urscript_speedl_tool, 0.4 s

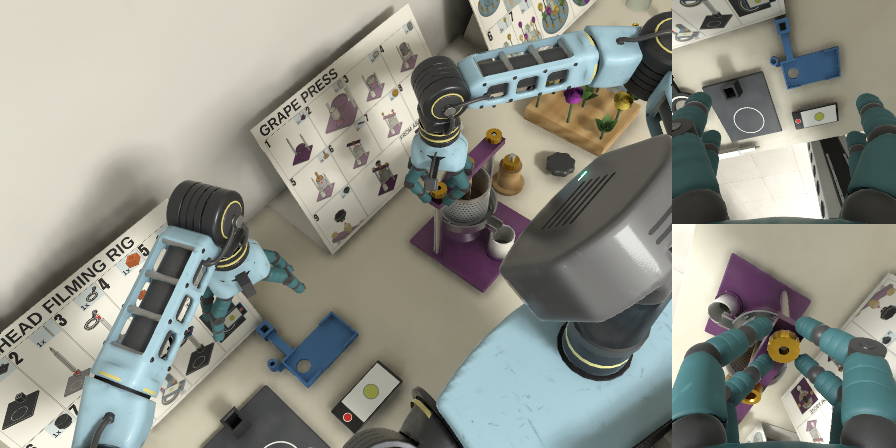R 65 805 603, 0 100 0, -97 0 23, 17, tips 19 -17 131, 19 17 131, -19 17 131, -19 -17 131. L -220 761 396, 0 100 0, 86 0 52, 112, tips 19 66 131, 19 -66 131, -19 -66 131, -19 66 131. Base. Camera 1014, -11 82 56, 99 13 0

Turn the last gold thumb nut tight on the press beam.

speedl(in_tool([0.002, -0.001, 0.003, 0.00, 0.00, 0.00]), a=5) # right
rq_move(249) # right
set_thumb([0.000, 0.013, 0.000]) # right
set_index([0.000, -0.015, 0.000]) # right
set_middle([0.000, -0.016, 0.000]) # right
set_ring([0.000, 0.015, 0.000]) # right
speedl(in_tool([0.000, 0.000, 0.000, 0.00, 0.00, 0.00]), a=5) # left
rq_move(0) # left
set_thumb([0.000, 0.000, 0.000]) # left
set_index([0.000, 0.000, 0.000]) # left
set_middle([0.000, 0.000, 0.000]) # left
set_ring([0.000, 0.000, 0.000]) # left
set_base([0.000, 0.000, 0.000])
